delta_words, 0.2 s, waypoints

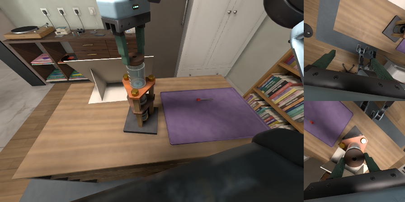R -53 140 293, 0 100 0, -55 0 -83, 57. L -343 120 45, 0 100 0, 97 0 26, 110. Base. Camera 503, 0 76 65, 100 0 0

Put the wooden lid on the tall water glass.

R down 8 close 10 L right 0 B500500500
